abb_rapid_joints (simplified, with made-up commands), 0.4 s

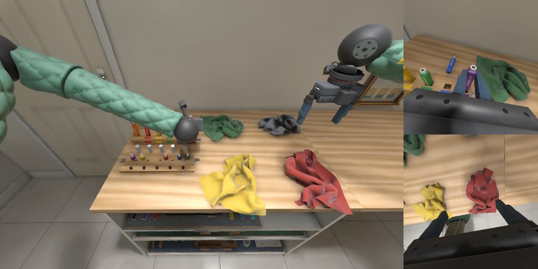R joints 104 78 -84 130 -75 103 -127, 536 -400 260, 0 0 -100, 0 -100 0, 110. L joints 109 30 -121 130 25 -82 -64, 725 30 134, 90 -2 -44, -3 -100 0, 19. Torso joints 564. Base. Camera 146 -6 533, 77 -2 -64, -3 -100 0
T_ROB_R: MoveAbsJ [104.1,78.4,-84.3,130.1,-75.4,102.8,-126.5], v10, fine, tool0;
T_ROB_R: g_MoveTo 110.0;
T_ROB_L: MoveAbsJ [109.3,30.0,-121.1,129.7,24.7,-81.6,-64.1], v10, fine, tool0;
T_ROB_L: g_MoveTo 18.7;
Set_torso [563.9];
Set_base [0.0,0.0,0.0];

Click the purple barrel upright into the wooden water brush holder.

T_ROB_L: MoveAbsJ [108.7,29.8,-121.8,129.7,22.4,-82.2,-63.5], v20, fine, tool0;
T_ROB_L: g_MoveTo 0.0;
